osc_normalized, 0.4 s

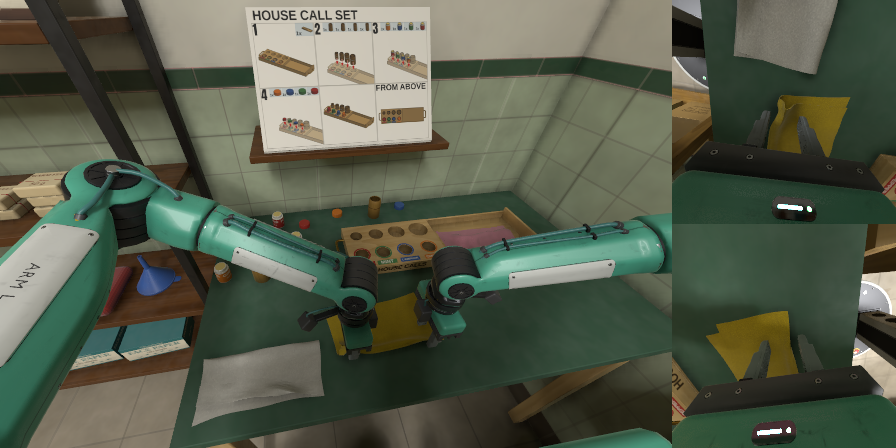R 397 -259 853, 0 1 -100, -100 -3 0, 41. L 395 -82 852, -1 1 -100, 100 3 -1, 41. Base. Head -8 40. Camera 140 -14 1416, 76 -11 -65, -14 -99 0

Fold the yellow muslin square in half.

[-0.004, -0.001, -0.082, 0.000, 0.000, 0.000, 0.25, -0.003, -0.001, -0.075, 0.000, 0.000, 0.000, 0.26, 0.000, 0.000, 0.000, 0.000, 0.000]
